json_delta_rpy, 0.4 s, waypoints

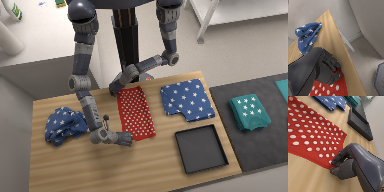R 588 -142 815, 0 0 -100, 14 99 0, 7, tips 15 33 125, 21 54 126, 4 56 125, -13 55 122, -28 59 109. L 264 -144 815, 0 0 -100, -9 100 0, 9, tips 15 -32 124, 21 -56 125, 4 -57 125, -12 -59 121, -28 -56 110. Base. Camera 781 -87 1852, -39 10 -92, 22 97 1

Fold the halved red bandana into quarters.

{"right": {"position": {"x": -0.4, "y": 0.0, "z": -4.2}, "rotation": {"roll": 0.0, "pitch": 0.1, "yaw": 0.0}, "grip": 0.00, "thumb": {"thumb_x": -0.2, "thumb_y": 10.5, "thumb_z": -1.0}, "index": {"index_x": 0.0, "index_y": -6.7, "index_z": -0.6}, "middle": {"middle_x": 0.0, "middle_y": -9.2, "middle_z": -0.4}, "ring": {"ring_x": 0.0, "ring_y": -7.4, "ring_z": -0.9}, "little": {"little_x": 0.6, "little_y": -8.2, "little_z": 0.1}}, "left": {"position": {"x": 0.1, "y": 0.3, "z": -2.5}, "rotation": {"roll": 0.2, "pitch": 0.0, "yaw": -0.1}, "grip": 0.00, "thumb": {"thumb_x": 0.0, "thumb_y": -8.0, "thumb_z": 0.4}, "index": {"index_x": 0.1, "index_y": 7.8, "index_z": -0.4}, "middle": {"middle_x": 0.0, "middle_y": 8.1, "middle_z": 0.1}, "ring": {"ring_x": 0.0, "ring_y": 7.5, "ring_z": 0.0}, "little": {"little_x": 0.9, "little_y": 6.9, "little_z": 0.0}}, "base": {"forward": -0.1, "left": 0.2, "turn_left": 0.0}}
